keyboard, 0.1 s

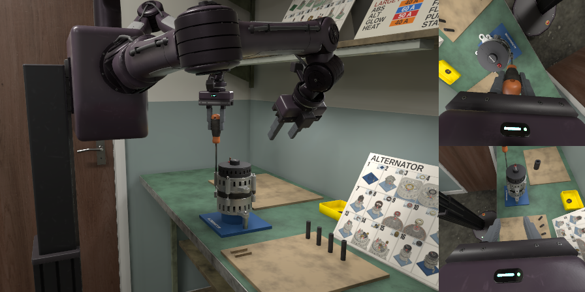R 158 128 920, -28 71 65, 92 0 40, 50. L -11 152 1270, 0 100 0, -95 0 30, 31. Base. Camera 494, 0 17 99, 100 0 0

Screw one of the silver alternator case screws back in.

L> e6 x8
